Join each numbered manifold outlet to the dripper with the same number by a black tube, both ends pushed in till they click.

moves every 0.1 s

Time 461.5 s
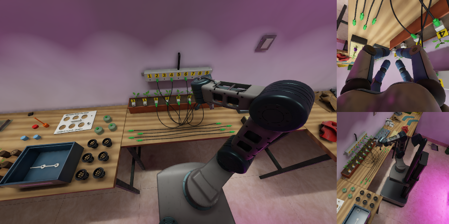C550 R569622378547578541495455589029t500476658i524500657m500524658r476500657e565547297 E492550

R529514495500519500500
R528514495500519500500
R528515494500519499500
R528514494500519499500
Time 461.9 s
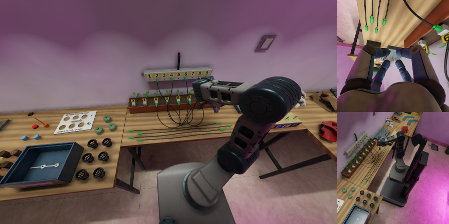C550 R582628376557578527521455587029t500476658i524500657m500524658r476500657e562548303 E492550

R528515495500519500500e498509517
R528521495500518500500
R526529495500516500500
R516536498500511500500
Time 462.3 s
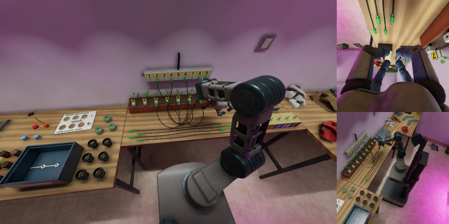C550 R594637373562578510543455578029t500476658i524500657m500524658r476500657e561552312 E492550

R508540499500506500500
R504540498
R501537499
R499530499500500501500
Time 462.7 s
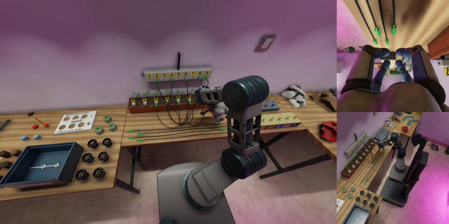C550 R596654373563577506547455576029t500476658i524500657m500524658r476500657e559557320 E492550

R499521500
R500511500
hold
hold
